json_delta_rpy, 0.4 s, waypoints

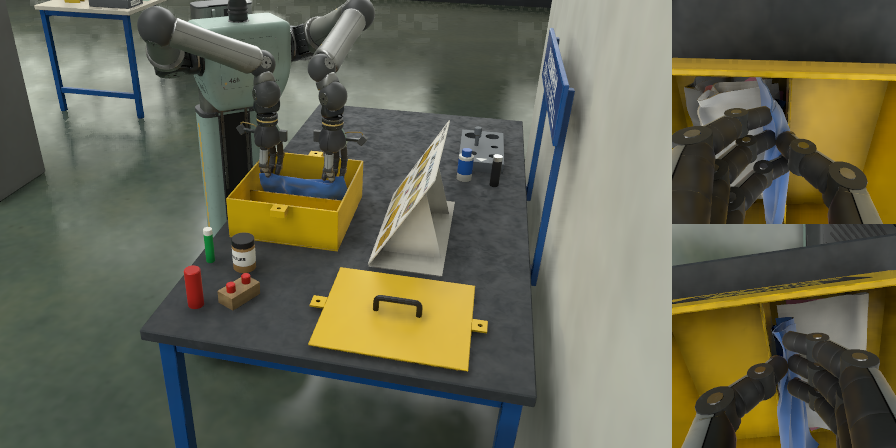R 469 -85 130, -2 -1 -100, -72 70 0, 0, tips 0 -6 145, 23 8 145, 0 11 148, -23 9 145. L 605 52 140, 1 -1 -100, 72 -70 1, 0, tips 0 2 145, 23 -18 145, 0 -14 149, -23 2 145. Base. Camera 2053 -714 912, -77 41 -49, 47 88 1

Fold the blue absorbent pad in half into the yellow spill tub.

{"right": {"position": {"x": -13.2, "y": 7.0, "z": -10.0}, "rotation": {"roll": 0.0, "pitch": 0.0, "yaw": 0.3}, "thumb": {"thumb_x": 0.0, "thumb_y": 7.4, "thumb_z": -3.4}, "index": {"index_x": 0.0, "index_y": -0.1, "index_z": 0.0}, "middle": {"middle_x": 0.0, "middle_y": -9.6, "middle_z": -3.5}, "ring": {"ring_x": 0.0, "ring_y": -0.3, "ring_z": -0.1}}, "left": {"position": {"x": -15.3, "y": 13.8, "z": -10.0}, "rotation": {"roll": 0.0, "pitch": -0.1, "yaw": 0.4}, "thumb": {"thumb_x": 0.0, "thumb_y": -7.4, "thumb_z": -3.6}, "index": {"index_x": 0.0, "index_y": -0.5, "index_z": -0.1}, "middle": {"middle_x": 0.0, "middle_y": 10.4, "middle_z": -3.7}, "ring": {"ring_x": 0.0, "ring_y": 0.0, "ring_z": -0.1}}, "base": {"forward": -0.1, "left": -0.2, "turn_left": -0.1}}
